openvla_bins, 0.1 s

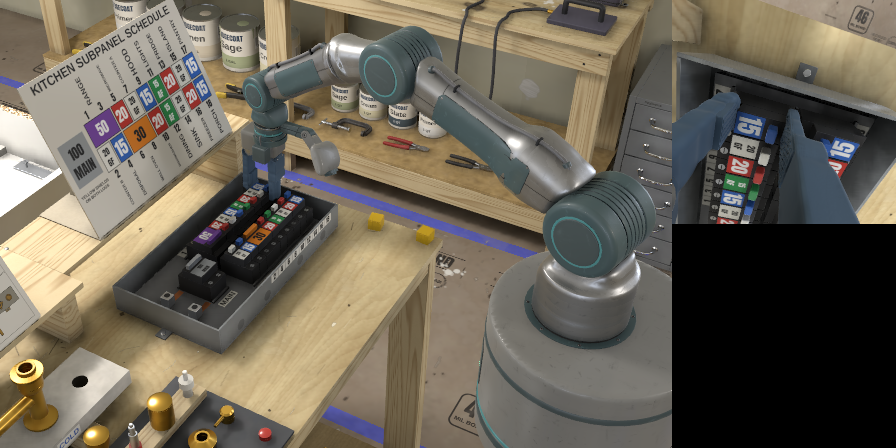R -134 -69 1927, -1 78 62, 87 31 -39, 45. Base. Camera 2065, 0 -79 -62

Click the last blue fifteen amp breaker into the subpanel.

128 125 126 128 128 128 100 128 128 128
